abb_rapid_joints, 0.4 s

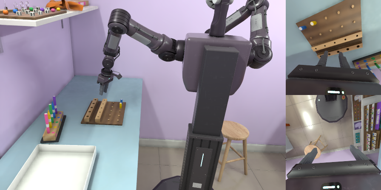R joints 144 1 -132 118 -32 33 -158, 375 -4 243, 0 0 -100, 0 100 0, 110. L joints 44 134 -86 118 -43 2 154, 153 615 151, 6 20 -98, -96 29 0, 36. Torso joints 770. Base. Camera -1087 207 730, 90 11 -42, 14 -99 5
T_ROB_R: MoveAbsJ [144.4,1.5,-132.4,117.6,-32.0,33.0,-157.6], vmax, fine, tool0;
T_ROB_R: g_MoveTo 110.0;
T_ROB_L: MoveAbsJ [44.0,133.9,-86.3,117.7,-42.7,1.8,153.8], vmax, fine, tool0;
T_ROB_L: g_MoveTo 36.2;
Set_torso [770.2];
Set_base [0.0,0.0,0.0];

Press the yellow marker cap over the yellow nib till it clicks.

T_ROB_R: MoveAbsJ [144.4,1.4,-132.3,117.6,-32.0,33.0,-157.5], vmax, fine, tool0;
T_ROB_L: MoveAbsJ [43.1,124.7,-84.0,125.2,-43.6,-9.2,159.8], vmax, fine, tool0;
Set_base [0.1,0.0,0.0];
